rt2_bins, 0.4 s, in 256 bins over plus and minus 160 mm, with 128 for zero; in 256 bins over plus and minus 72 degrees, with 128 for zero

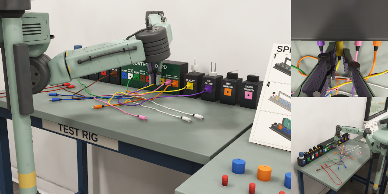R 784 5 62, 7 1 -100, 13 -99 0, 11. Base. Camera -339 -953 394, 72 65 -26, 67 -74 1

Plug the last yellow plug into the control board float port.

0 141 130 128 128 128 128 255 128 128 128
